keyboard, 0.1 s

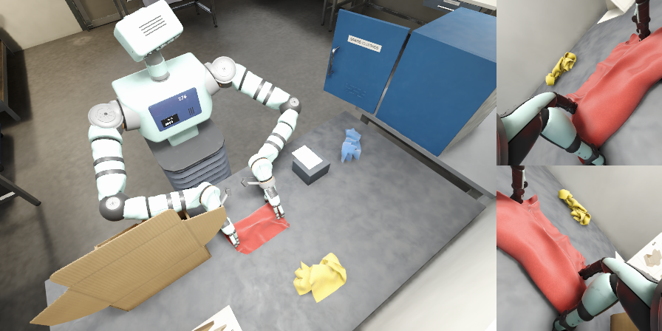R -135 912 368, 0 100 0, 54 0 -84, 76, tips 13 -5 105, 18 82 106, 4 86 105. L 31 912 472, 0 100 0, -54 0 84, 79, tips 13 6 105, 18 -85 106, 3 -87 105. Base. Camera 925, -6 79 61, 100 7 0

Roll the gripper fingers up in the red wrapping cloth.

R> x2 thumb 0 2 0 L> x4
